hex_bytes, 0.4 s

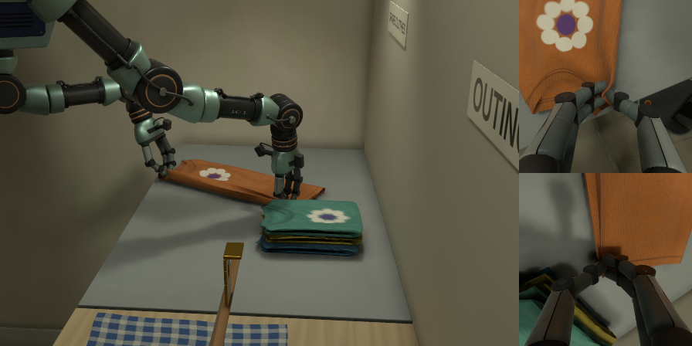R 79 596 1539, 8 97 23, 51 -24 83, 0, tips 0 -7 145, 12 4 146, -12 5 146. L -244 596 1739, 39 92 -8, -51 14 -85, 0, tips 0 8 145, 12 -5 147, -12 -6 147. Base. Camera 628, 1 33 95, 100 -2 0

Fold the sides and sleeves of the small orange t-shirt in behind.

8007C17FC84B80880ACB08005FA8BA8009E888E8009DF89480183D801800800800CC08009F68BA80062988980062888F800800800
